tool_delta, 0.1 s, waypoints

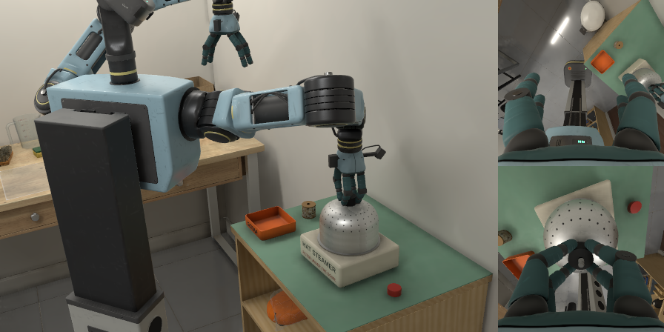R 218 618 1206, 0 100 0, 17 0 -99, 9, tips 19 -12 130, 19 13 130, -19 13 130, -19 -14 130. L -86 318 1545, 0 100 0, 91 0 -42, 112, tips 19 66 131, 19 -66 131, -19 -66 131, -19 66 131. Base. Camera 813, -3 39 92, 100 6 0

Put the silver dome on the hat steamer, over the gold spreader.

R500500498500500500497t500499500i500500500m500500500r500499500 L500500500500500500500 B500500500
